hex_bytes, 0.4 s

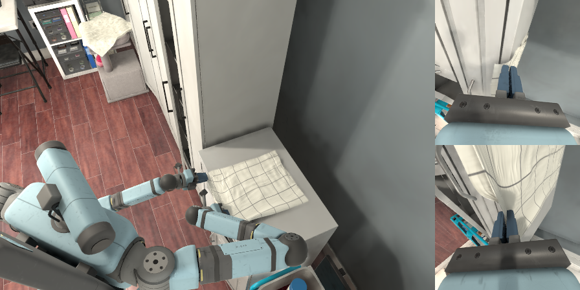R 20 1269 596, 70 64 31, 59 -77 24, 3. L -78 1276 789, 88 31 35, 29 -95 12, 2. Camera 2162, -1 79 61, 100 1 0

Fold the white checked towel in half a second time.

7CE801801800800800F29800800800800800800FF3
